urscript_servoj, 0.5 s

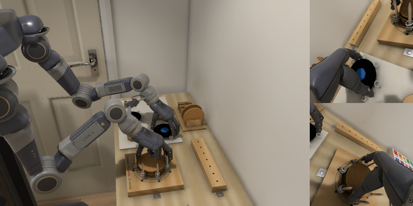R joints -16 14 0 107 -17 -88 24, 485 -136 70, 0 0 -100, 98 -22 0, 96, tips 15 -13 122, 23 106 124, 6 106 126, -10 40 66, -22 40 59. L joints 14 32 -36 81 26 -70 -11, 562 63 33, 0 0 -100, -82 57 0, 93, tips 15 8 124, 24 -98 126, 6 -102 125, -10 -41 59, -22 -41 54. Torso joints 580. Base. Camera 402 -830 704, 12 86 -50, 99 -15 -3
servoj([-0.2873, 0.2464, 0.0083, 1.8699, -0.2918, -1.5278, 0.4225]) # right
rq_move(0) # right
set_thumb([0.015, -0.013, 0.122]) # right
set_index([0.023, 0.106, 0.124]) # right
set_middle([0.006, 0.106, 0.126]) # right
set_ring([-0.010, 0.040, 0.066]) # right
set_little([-0.022, 0.040, 0.059]) # right
servoj([0.2459, 0.5615, -0.6337, 1.4064, 0.4565, -1.2272, -0.1984]) # left
rq_move(8) # left
set_thumb([0.015, 0.008, 0.124]) # left
set_index([0.024, -0.098, 0.126]) # left
set_middle([0.006, -0.102, 0.125]) # left
set_ring([-0.010, -0.041, 0.059]) # left
set_little([-0.022, -0.041, 0.054]) # left
set_torso([0.580])
set_base([0.000, 0.000, 0.0000])

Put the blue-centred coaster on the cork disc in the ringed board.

servoj([-0.2711, 0.4138, 0.0114, 1.9458, -0.2948, -1.7566, 0.3310]) # right
set_thumb([0.015, -0.012, 0.123]) # right
set_index([0.023, 0.105, 0.124]) # right
set_little([-0.022, 0.039, 0.060]) # right
servoj([0.2394, 0.6794, -0.6303, 1.5019, 0.5007, -1.4002, -0.1118]) # left
rq_move(48) # left
set_thumb([0.015, 0.001, 0.127]) # left
set_index([0.023, -0.094, 0.126]) # left
set_middle([0.006, -0.099, 0.126]) # left
set_ring([-0.011, -0.041, 0.059]) # left
set_little([-0.022, -0.040, 0.053]) # left
set_base([0.000, 0.000, 0.0002])
